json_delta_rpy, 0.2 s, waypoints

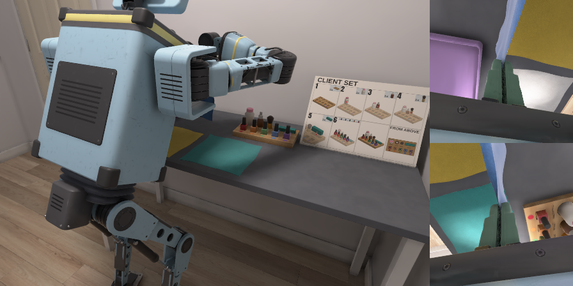R 399 -104 995, -1 0 -100, 100 0 -1, 2. L 404 113 998, 0 -1 -100, -100 0 0, 2. Base. Camera -548 -666 1314, 78 44 -45, 50 -87 1

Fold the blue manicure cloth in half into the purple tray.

{"right": {"position": {"x": -0.4, "y": -2.0, "z": 0.1}, "rotation": {"roll": -0.3, "pitch": -0.1, "yaw": 0.1}, "grip": 0.00}, "left": {"position": {"x": -0.3, "y": -0.7, "z": 0.4}, "rotation": {"roll": 0.3, "pitch": 0.0, "yaw": 0.2}, "grip": 0.00}, "base": {"forward": 4.7, "left": 29.1, "turn_left": 5.4}}
